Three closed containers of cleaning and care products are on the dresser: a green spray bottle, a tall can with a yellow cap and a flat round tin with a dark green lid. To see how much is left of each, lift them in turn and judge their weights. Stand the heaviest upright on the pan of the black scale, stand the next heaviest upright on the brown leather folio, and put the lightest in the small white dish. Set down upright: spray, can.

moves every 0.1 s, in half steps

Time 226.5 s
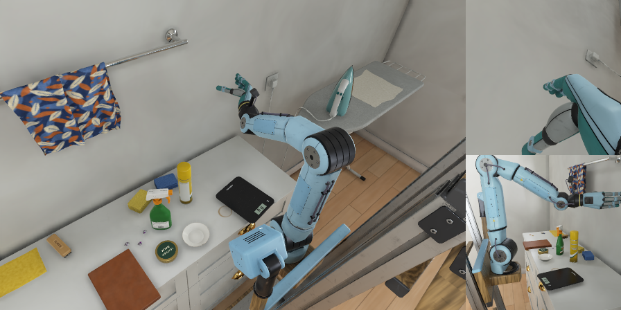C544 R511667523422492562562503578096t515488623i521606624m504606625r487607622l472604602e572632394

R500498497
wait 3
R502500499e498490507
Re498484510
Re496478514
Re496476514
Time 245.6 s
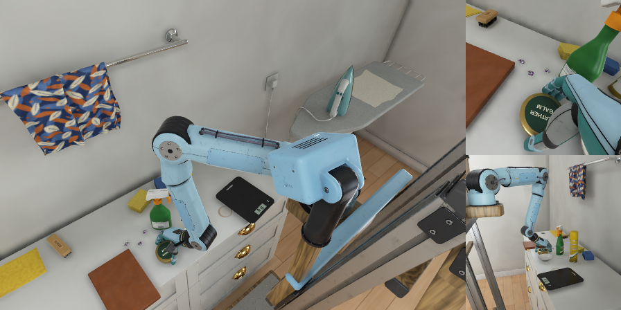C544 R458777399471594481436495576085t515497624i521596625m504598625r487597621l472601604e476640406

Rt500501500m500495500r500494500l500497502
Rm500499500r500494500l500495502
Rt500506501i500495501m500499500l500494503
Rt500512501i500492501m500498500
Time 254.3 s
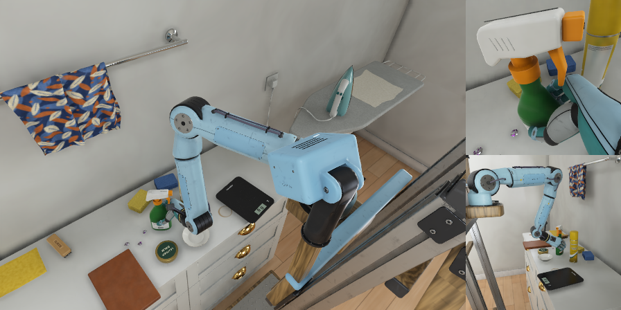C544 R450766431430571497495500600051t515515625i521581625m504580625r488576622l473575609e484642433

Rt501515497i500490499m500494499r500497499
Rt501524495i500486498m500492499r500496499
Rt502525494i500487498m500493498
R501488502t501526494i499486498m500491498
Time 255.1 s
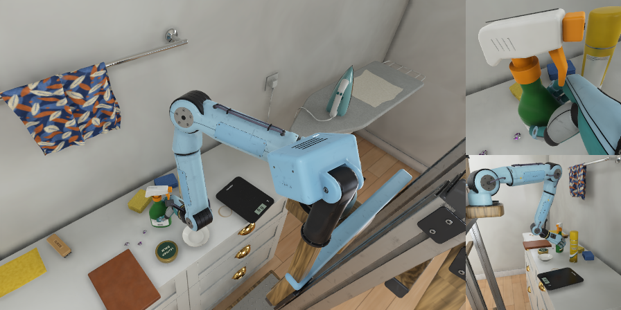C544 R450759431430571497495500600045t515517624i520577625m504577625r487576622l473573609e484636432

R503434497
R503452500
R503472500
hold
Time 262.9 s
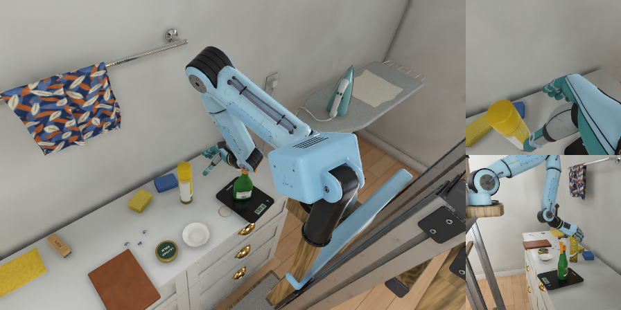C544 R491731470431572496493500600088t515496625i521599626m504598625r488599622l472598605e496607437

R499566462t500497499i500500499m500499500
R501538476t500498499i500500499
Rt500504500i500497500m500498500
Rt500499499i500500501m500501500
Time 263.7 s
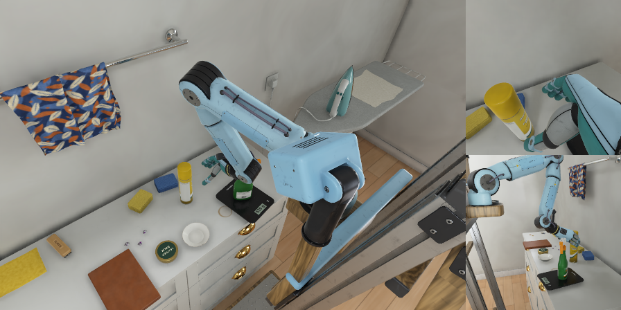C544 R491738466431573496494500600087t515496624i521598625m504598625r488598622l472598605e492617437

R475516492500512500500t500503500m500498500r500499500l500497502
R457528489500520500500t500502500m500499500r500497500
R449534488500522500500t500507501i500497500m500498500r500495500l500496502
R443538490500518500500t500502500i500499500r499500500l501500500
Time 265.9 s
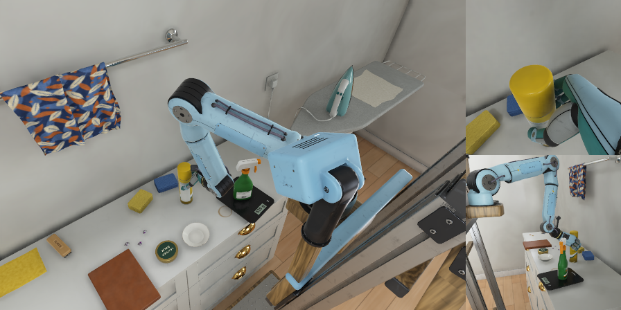C544 R471752465431573505507500600053t515513625i521581626m504581625r488577622l473579609e485625428

R502496499t501522497i500489499m500494499
R502480499t502522496i500487498m500492498r500499500
R502462499m500491498r500497500l500498500
R502442499r500496499
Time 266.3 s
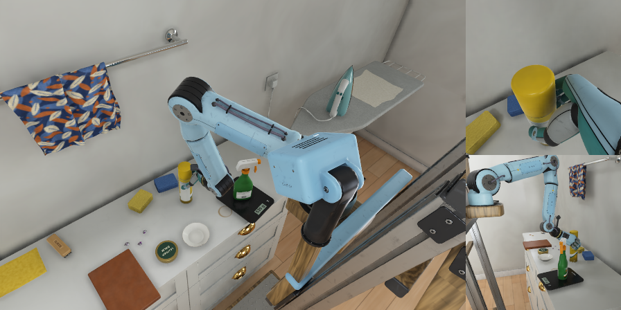C544 R471750465431573505507500600051t515515624i521580625m504581625r488576622l473578609e485623428

R500432500
R503434500e517436483
R503444500e516446484
R503464497e511466491
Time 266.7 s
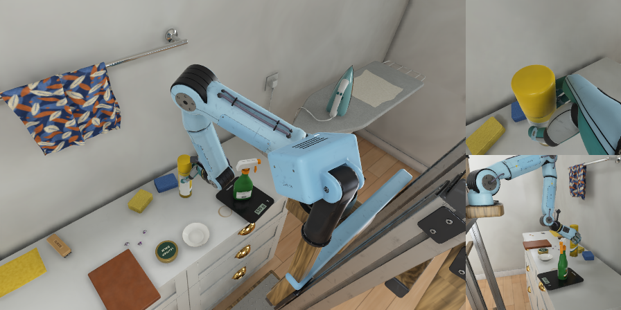C544 R471740465431573505507500600051t515515624i521580625m504581625r487575621l473576609e488613426

Re506482495
hold
hold
hold
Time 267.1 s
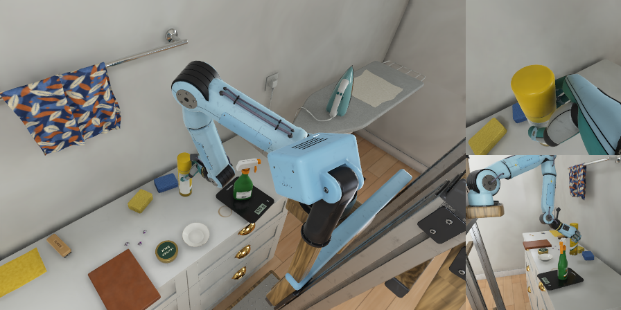C544 R471738465431573505507500600051t515515624i521580625m504581625r487575621l473576609e489611425

hold
R497478490500496500500
R490462475500490500500
R474456444500484500500
R459464412500480500500
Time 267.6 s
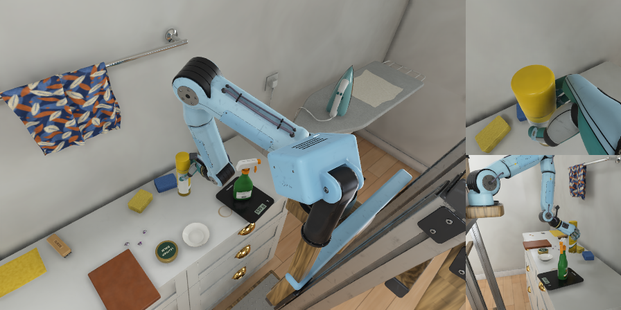C544 R469734462431573502503500600051t515515624i521580625m504581625r487575621l473576609e490606423

R447474385500478500500
R441480372500476500500e486480411
R439486369500476500500e486484411
R440488368500474500500
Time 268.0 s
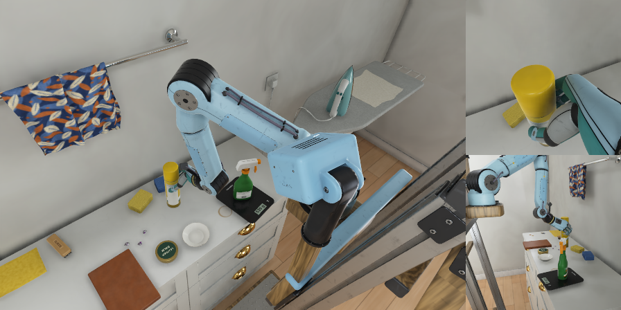C544 R460731442432573493490500600051t515515624i521580625m504581625r487575621l473576609e488602410

R439490369500474500500
R439492369500474500500
R438494368500474500500
R439496366502476499500e498496416
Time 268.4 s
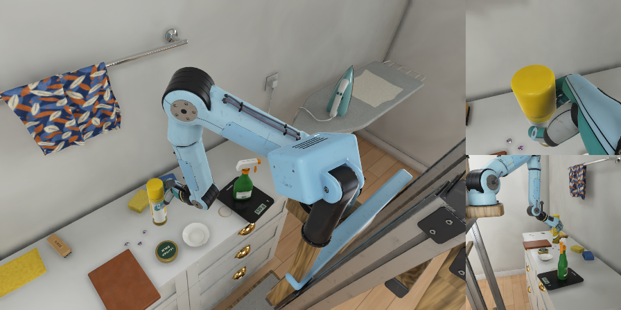C544 R450730421434573484476500597051t515515624i521580625m504581625r487575621l473576609e487600398

R439498366500476500500e499496418
R439500366500476500500e501500419
R438502368500474500500
R439502369500474500500
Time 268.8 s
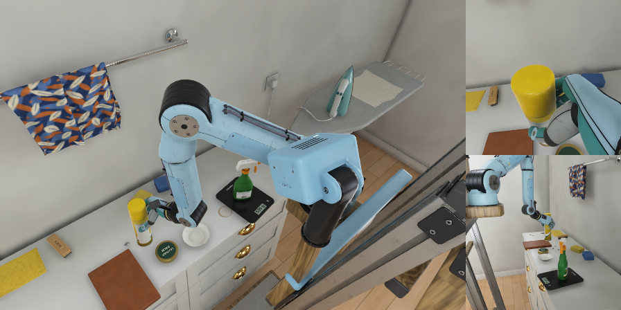C544 R440730399437573475463500593051t515515624i521580625m504581625r487575621l473576609e487600385

R438504368500474500500
R440508371500474500500
R447524383500476500500
R457540401500480500500e487544446
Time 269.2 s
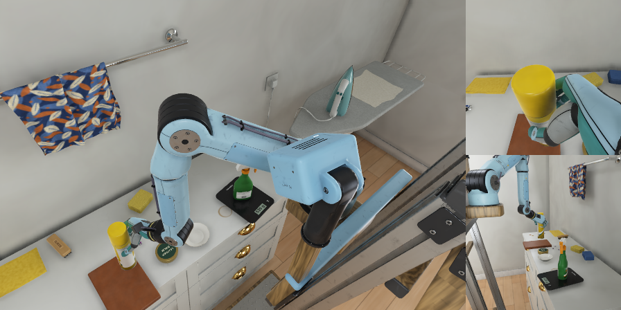C544 R430732378441573466450500587051t515514624i521580625m504581625r487575621l473576609e487603376

R471558433e478562458
R483566460500492500500
R494560484t501522496m501492499
R501548494t500517497i499491499m501494499r500499500
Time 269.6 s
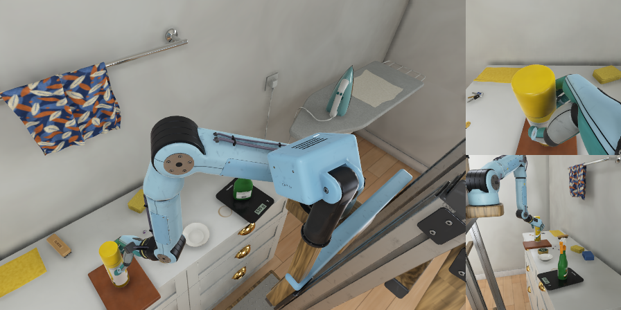C544 R426742369443574463445500584051t515514624i521580625m504581625r487575621l473576609e483613370

R502528499500500500500t500506500i500497500m500498500
Rt501500500i500501500m499500500r500501500
R501502502t501500500m500501500l500501500
Rt501500500i500501500r500501500l500502500
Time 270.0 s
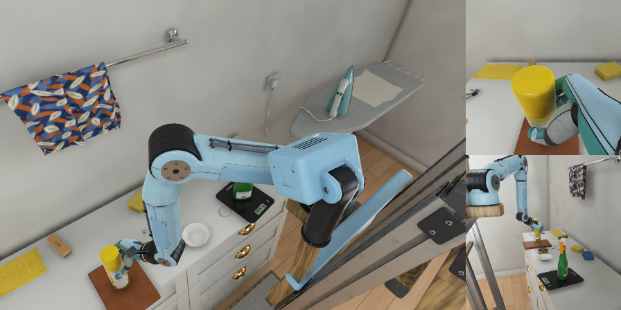C544 R425746368443574463445500584054t515513625i521582625m504582626r487576621l473576609e482617370

Rt500499500i500501500m500501500r500502500
Rt500497500i500503500m500503500r500503500l500504500
Rt500493500i500506500m500506500r500508500l500508500
Rt500495500i500504500m500504500r500510500l500511500
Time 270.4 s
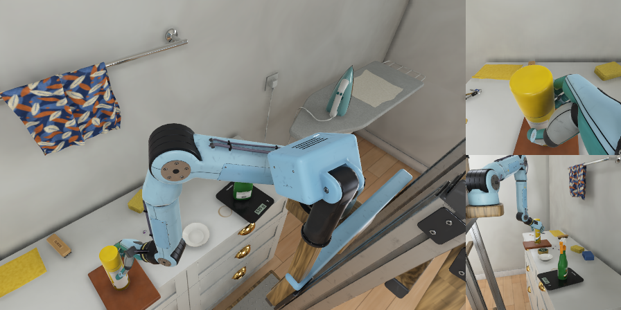C544 R426746369443574463445500584061t515509625i521585626m504585626r487580621l473582609e482617370

hold
hold
hold
R518486509t500496500i500504500m500504500r500504500l500503499
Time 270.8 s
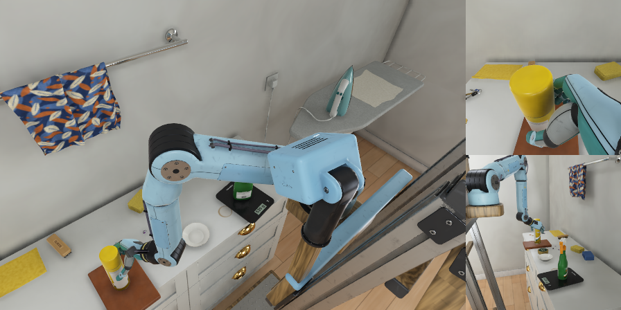C544 R426746369443574463445500584066t515506625i521587626m504587626r487588621l473590609e482617370

R534472519t500498500i500502500m500502500r500502500l500502499
R558454535t500495500i500505500m500505500r500505500l500504498
R573446548502500499500t500498500i500502500m500502500r500502500l500502499
R588456562506498495500t500495500i500505500m500505500r500505500l500504499e517450527
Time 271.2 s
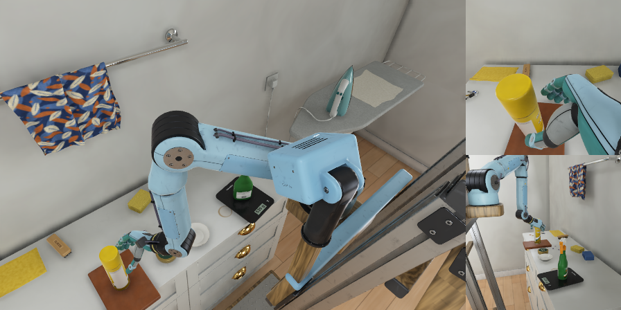C544 R434740374444574463445500584075t515502625i521592626m504592626r487592622l473593607e483611373

R592480574510496490500t500497500i500502500m500502500r500503500
R590518578516494482500t500495500i500505500m500505500r500505500l500504498
R582548580521492478500t500498500i500502500m500503500r500502500l500502499
R577568581522490474500t500495500i500505500m500505500r500505500l500504498
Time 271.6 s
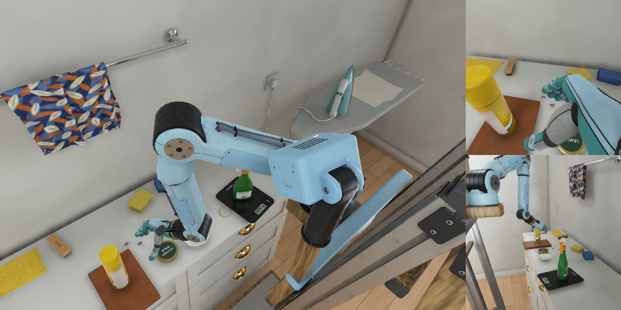C544 R449743387452582469442498582085t515497625i521596626m504596626r487597622l472597606e484608378

R573576580524488472500t500498500i500502500m500503500r500503500l500501500e476556512
R571574576522490474500t500495500i500505500m500505500r500505500l500504498
R564568569522490477500t500498500i500503500m500503500l500502499
R553554558518492480500t500495499i500505499m500505500r500505500l500504498
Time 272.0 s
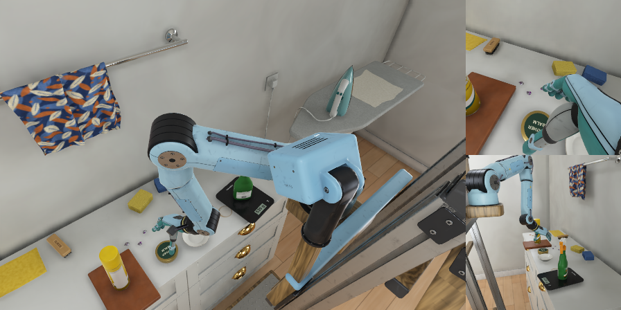C544 R460755400466591477437496578095t515492624i521602625m504601626r487602622l473600605e480617380

R540540542514494486500t500496499i500504499m500505500r500505500l499505497
R524524527t500496499
R512510511505500496500
hold
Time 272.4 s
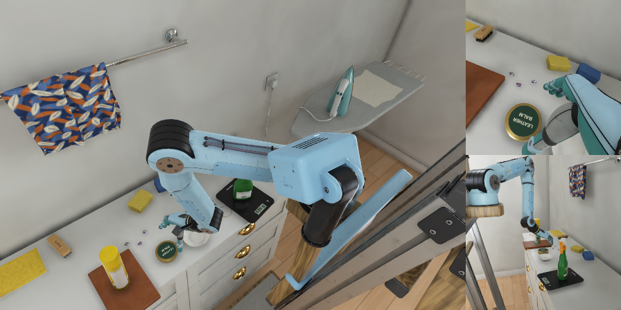C544 R464759404471594481435496576096t515488623i521606624m504606626r487607622l472602604e478622381

hold
hold
hold
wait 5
R495514494
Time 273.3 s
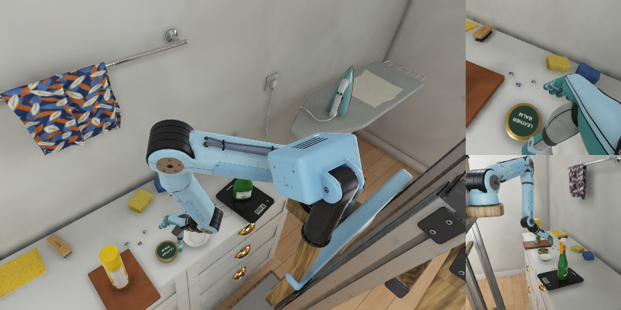C544 R464759404471594481436496576096t515488623i521606624m504606626r487607622l472602604e479622381

R486532486
R477552478
R473560473t500502501i500498501m500498500r500498500l500501499e490556472
R478562477
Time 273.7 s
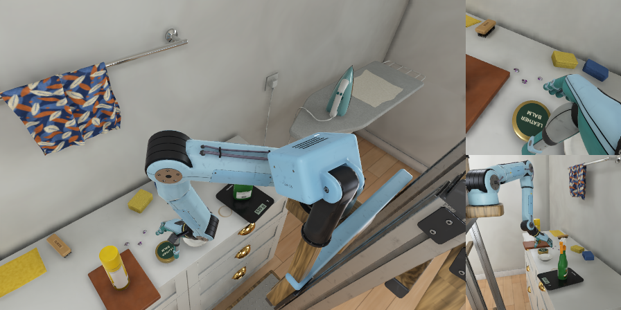C544 R460767401471594481436496576096t515489623i521605624m504605626r487606622l473601604e477629379

R484556484t500501500i500496501l499500500
R492550494t500502501i500499501m500501500r500497500
R497542497t500507502i500499501m500499500l499502499
R502528499t500502501i500502500r500499500
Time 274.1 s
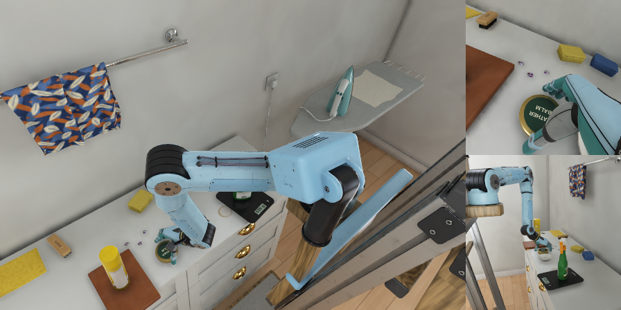C544 R459776399471594481436496576095t515493625i521602625m504604626r487602622l472599605e476637377

R502514499t500501500i500499500m500501499
Rt500504501i500497501m501500500
Rt499500500i500499500m500499500r500499500l500498501
Rt500503500i500496500m500495500r500495500l500495502
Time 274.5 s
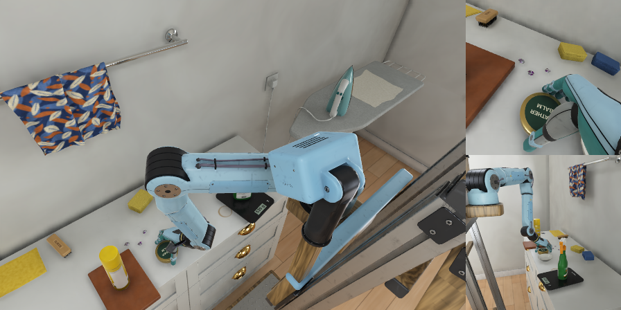C544 R459777399471594481436496576092t515495625i521599626m504603625r487602622l472598606e476639377

Ri500499499
Ri500506498m500495500r500495500l500495502
Rt500497500i500508498m500495500r500495500l500496501
Rm500495500r500495500l500494501
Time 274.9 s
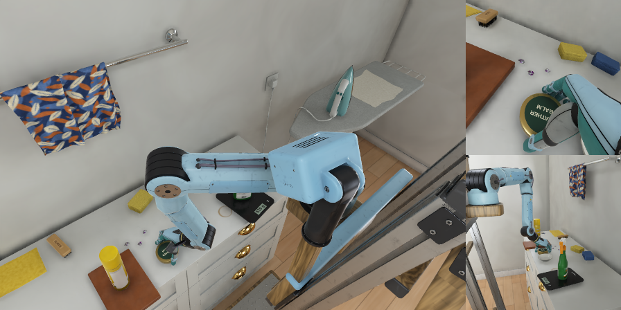C544 R459777399471594481436496576090t515494625i521601626m504597625r487595622l473588610e476639377

Rm500495500r500495500l499497500
Rt500499500m501500500r500501500l499502499
Rt500504501i500498501m500499500r500502500l499512496
Rt500510502i500495501m500498500
